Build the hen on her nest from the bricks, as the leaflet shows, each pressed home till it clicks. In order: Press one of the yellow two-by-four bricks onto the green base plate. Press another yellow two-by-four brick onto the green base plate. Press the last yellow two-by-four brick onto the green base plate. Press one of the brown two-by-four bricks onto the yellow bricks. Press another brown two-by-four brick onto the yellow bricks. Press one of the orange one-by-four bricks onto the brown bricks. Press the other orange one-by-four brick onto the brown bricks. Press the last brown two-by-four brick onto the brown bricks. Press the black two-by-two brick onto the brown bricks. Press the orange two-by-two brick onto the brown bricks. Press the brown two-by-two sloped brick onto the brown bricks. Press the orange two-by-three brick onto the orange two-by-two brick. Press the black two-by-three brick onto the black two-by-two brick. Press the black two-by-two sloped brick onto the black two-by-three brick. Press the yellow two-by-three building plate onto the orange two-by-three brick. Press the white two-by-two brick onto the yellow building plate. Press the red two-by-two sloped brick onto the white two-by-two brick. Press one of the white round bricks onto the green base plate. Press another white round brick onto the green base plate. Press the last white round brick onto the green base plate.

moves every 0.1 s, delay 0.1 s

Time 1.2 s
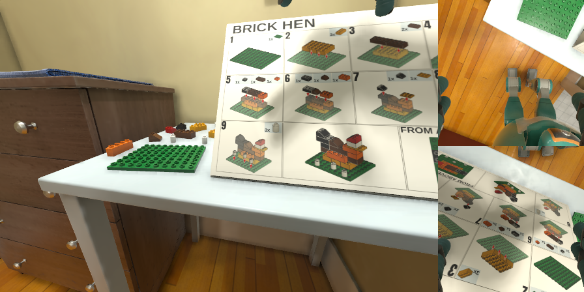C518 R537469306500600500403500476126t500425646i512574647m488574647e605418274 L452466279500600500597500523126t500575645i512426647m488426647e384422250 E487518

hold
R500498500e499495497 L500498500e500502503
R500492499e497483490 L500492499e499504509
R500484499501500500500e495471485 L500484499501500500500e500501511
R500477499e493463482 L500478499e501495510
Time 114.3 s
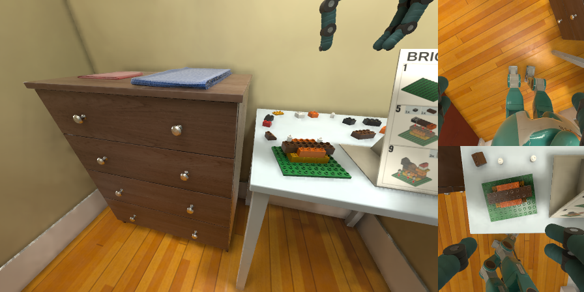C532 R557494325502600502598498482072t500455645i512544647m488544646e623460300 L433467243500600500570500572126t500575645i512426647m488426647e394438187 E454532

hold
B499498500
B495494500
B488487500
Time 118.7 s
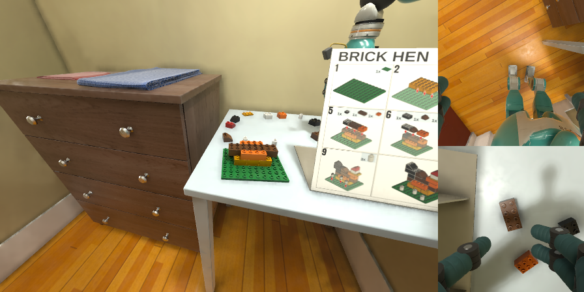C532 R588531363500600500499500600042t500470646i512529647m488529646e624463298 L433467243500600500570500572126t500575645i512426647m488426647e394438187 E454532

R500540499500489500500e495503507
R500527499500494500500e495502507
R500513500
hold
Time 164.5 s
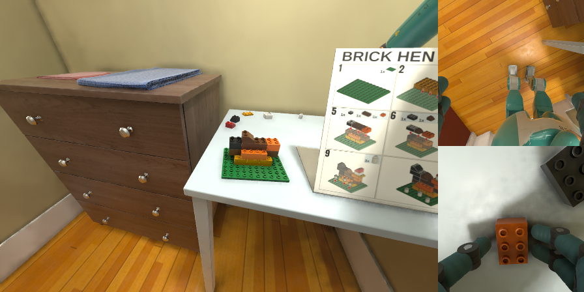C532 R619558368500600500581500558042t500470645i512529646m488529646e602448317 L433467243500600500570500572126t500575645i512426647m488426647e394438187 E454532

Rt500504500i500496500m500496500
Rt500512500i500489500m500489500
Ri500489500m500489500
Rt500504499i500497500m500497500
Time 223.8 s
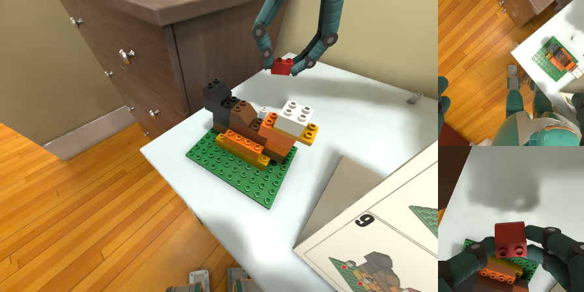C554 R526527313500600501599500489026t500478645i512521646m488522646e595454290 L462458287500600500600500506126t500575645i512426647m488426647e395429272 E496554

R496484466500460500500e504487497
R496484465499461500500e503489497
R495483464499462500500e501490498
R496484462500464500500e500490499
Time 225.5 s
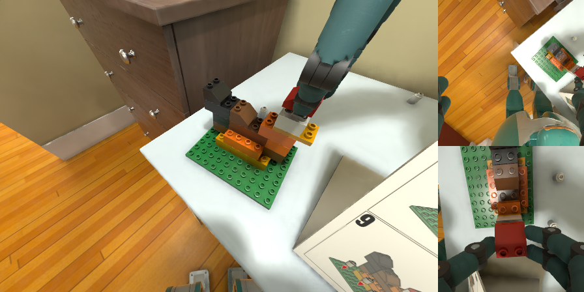C554 R522520281500600500559500580026t500478645i512521646m488522646e595449290 L462458287500600500600500506126t500575645i512426647m488426647e395429272 E496554

R500505500
R500504500
hold
hold
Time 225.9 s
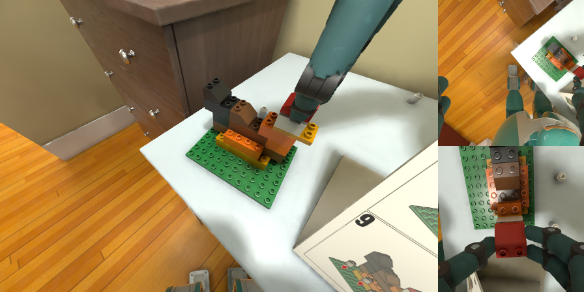C554 R522522280500600500559500581026t500478645i512521646m488522646e595450290 L462458287500600500600500506126t500575645i512426647m488426647e395429272 E496554

R500505500t500524490i500481494m500481494
R500508499t500527487i500478492m500479492
R500510499t500527487m500478492
R501511498
R501511498
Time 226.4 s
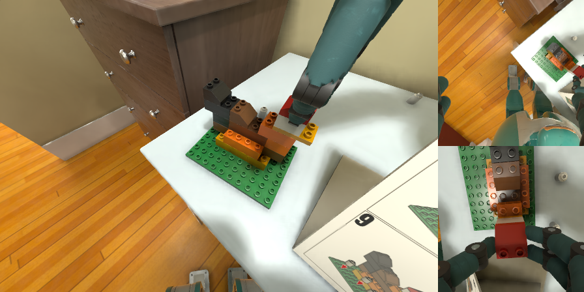C554 R522523280500600500559500581025t500479644i512521646m488522646e594451290 L462458287500600500600500506126t500575645i512426647m488426647e395429272 E496554

R501512498
hold
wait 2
R501505500
R500499500t500520492i500483495m500483495
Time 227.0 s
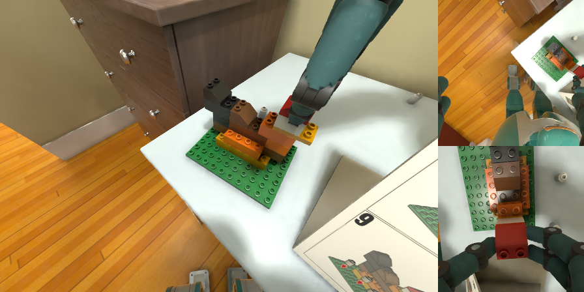C554 R522523280500600501559499581025t500480644i512521646m488522645e594451290 L462458287500600500600500506126t500575645i512426647m488426647e395430272 E496554

R500498500t500507498i500494499m500494499
Rt500500499i500501500m500501500
Rt500499500i500502500m500502500
Rt500498500i500503500m500503500
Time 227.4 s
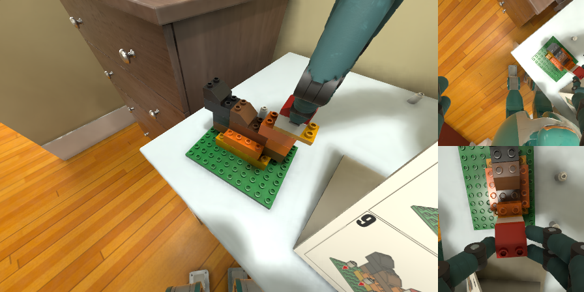C554 R522522280500600500559500581029t500477644i512523646m488523646e594451290 L462458287500600500600500506126t500575645i512426647m488426647e395429272 E496554

Rt500498500i500503500m500503500
hold
R500498500t500502501i500497500m500496500
R500490500t500502501i500497500m500497500
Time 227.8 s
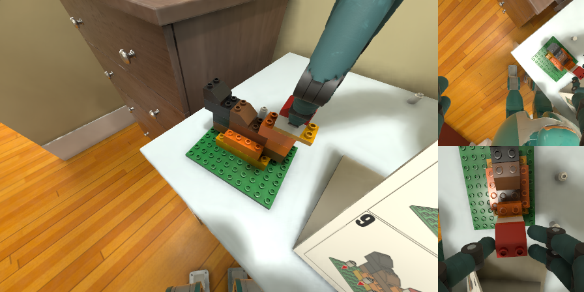C554 R522522280500600500559500580034t500475644i512525646m488526646e594451290 L462458287500600500600500506126t500575645i512426647m488426647e395429272 E496554

R500481503500499500500t500511497i500490498m500491498e501484497
R501480513500496500500t500501500i500499500m500499500
R501486524500492500500t500509497i500493498m500492498
R501504533499486500500t500496502i500502501m500501501
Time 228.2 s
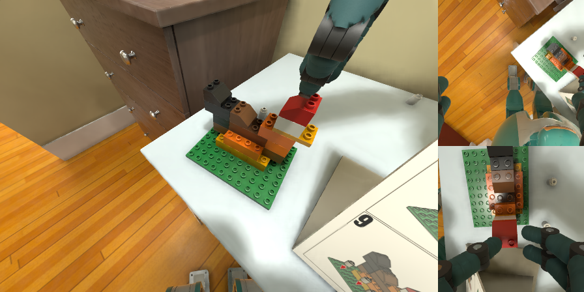C554 R522516284500600500556500583022t500481644i512520646m488520646e595446289 L462458287500600500600500506126t500575645i512426647m488426647e395429271 E496554

R501519540500480500500
R501531540500477500500
R501535537500476500500
R501538529500479500500
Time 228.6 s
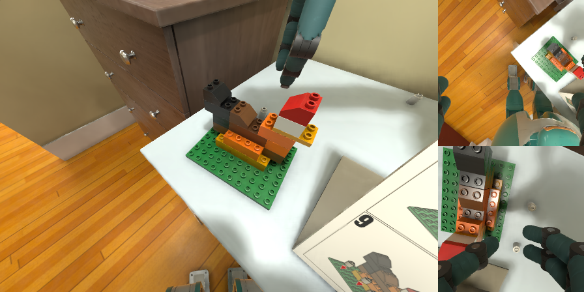C554 R523524300500600499530501595025t500478645i512521646m488521646e595451290 L462458287500600500600500506126t500575645i512426647m488426647e395430271 E496554

R500539520501483501500
R500533510501489501500
R500523503e496509502
R500511500501499500500e498502501
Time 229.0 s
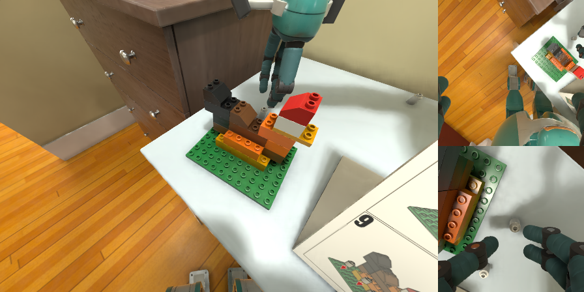C554 R523539308500600499509501600026t500478645i512521646m488521646e593460291 L462458287500600500600500506126t500575645i512426647m488426647e395429271 E496554

hold
R500500500
hold
hold
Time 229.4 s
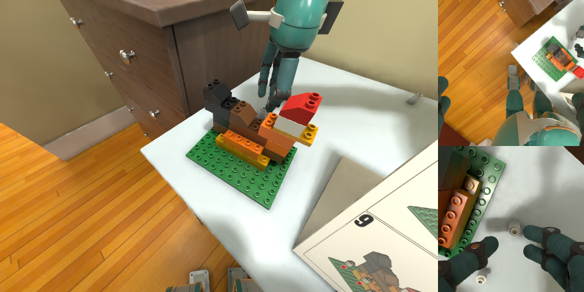C554 R523541308500600500509500600026t500478645i512521646m488521646e592460291 L462458287500600500600500506126t500575645i512426647m488426647e395429272 E496554

hold
R500508501
R500516502
R500519501
R500515501
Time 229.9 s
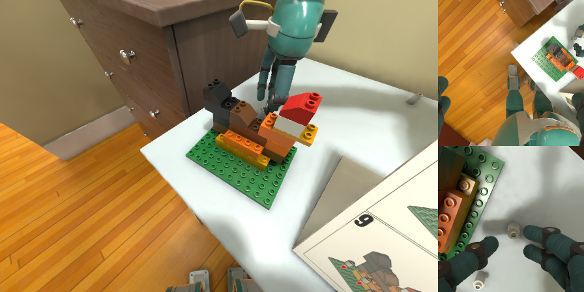C554 R523544308500600500509500600026t500478645i512521646m488521646e591462291 L462458287500600500600500506126t500575645i512426647m488426647e395430272 E496554

R500509500
hold
hold
Rt500504500i500496500m500497500
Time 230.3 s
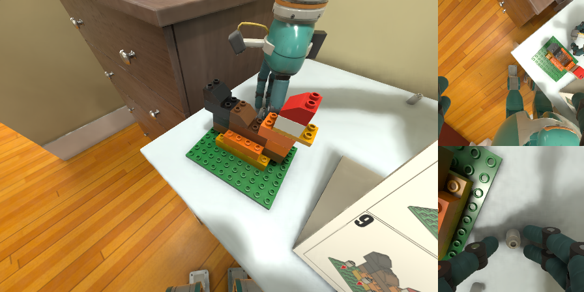C554 R523548308500600500509500600026t500478645i512521646m488521646e591465291 L462458287500600500600500506126t500575645i512426647m488426647e395429272 E496554

Rt500505500m500496500
Rt500505500i500495500m500496500
Rt500505500i500495500m500496500
Rt500505500i500495500m500496500
Rt500505500i500495500m500496500
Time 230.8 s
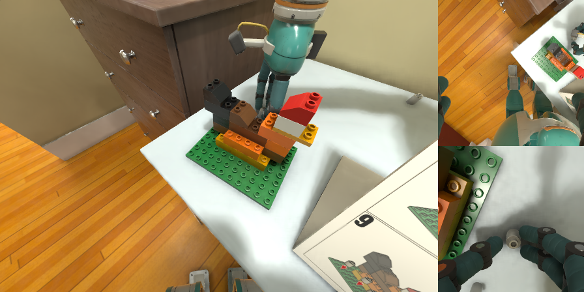C554 R523548308500600500509500600016t500483645i512516646m488517646e591465291 L462458287500600500600500506126t500575645i512426647m488426647e395430272 E496554

Rt500505500i500495500m500496500
Rt500500499i500499500m500496500
Rt500499500i500500499m500496501
Ri500500499m500496500
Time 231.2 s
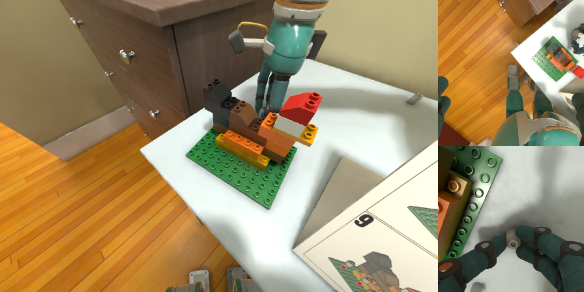C554 R523548308500600500509500600009t500487646i512513647m488512646e591465291 L462458287500600500600500506126t500575645i512426647m488426647e395430272 E496554

Rm500495500
Rm500494500
Rt500504498i500498499m500497498
Rt500507497i500496498m500496497
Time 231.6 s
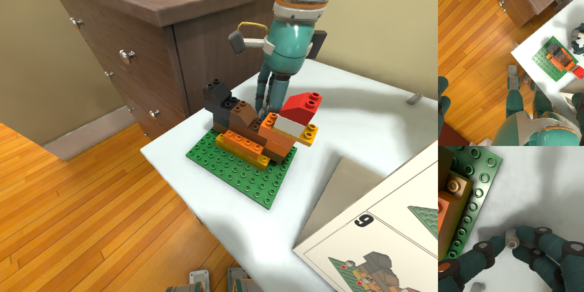C554 R523548308500600500509500600008t500485646i512513646m488508647e591465291 L462458287500600500600500506126t500575645i512426647m488426647e395430272 E496554

Rt500506498i500497499m500498498
Ri500496499m500498499
Rt500506498i500495499m500497499
Ri500494498
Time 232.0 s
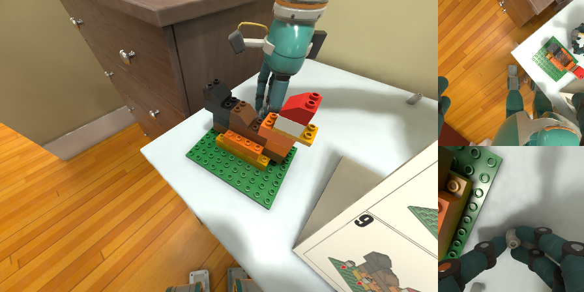C554 R523548308500600500509500600005t500488645i512513646m488507646e591465291 L462458287500600500600500506126t500575645i512426647m488426647e395430272 E496554

Rm500496499
R500498500t500506498i500493498
R500490500
R500479501
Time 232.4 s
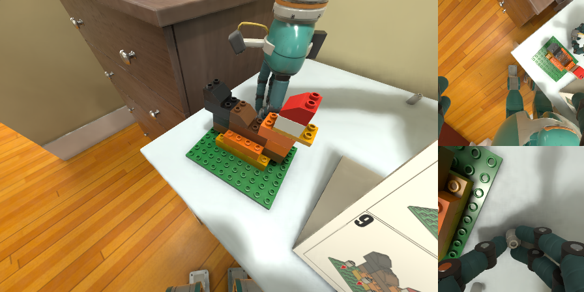C554 R523548308500600500509500600005t500488645i512513646m488506646e591465291 L462458287500600500600500506126t500575645i512426647m488426647e395429272 E496554

R500465501500497500500
R498455499500494499500
R492451492500491499500
R484455484500489500500t500507497i500493497
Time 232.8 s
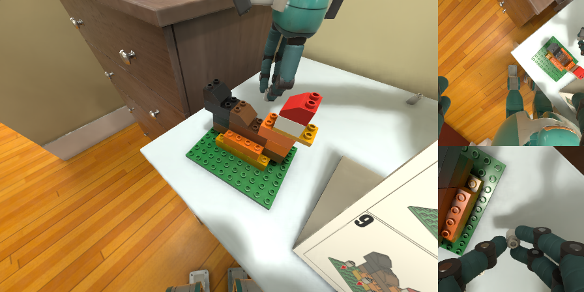C554 R523534308500600500504500600004t500488645i512512646m488506646e592457291 L462458287500600500600500506126t500575645i512426647m488426647e395429272 E496554

R474470473500487500500
R465487464500486500500
R460499460501485500500e462498513
R460505460501485500500
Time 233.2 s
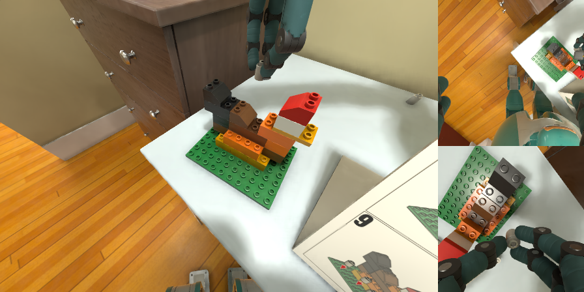C554 R512521297500600501486499599004t500488645i512512646m488506646e585451294 L462458287500600500600500506126t500575645i512426647m488426647e395430272 E496554

R464516462500486500500
R469527467500487500500
R479537477500489501500
R489540488500492501500
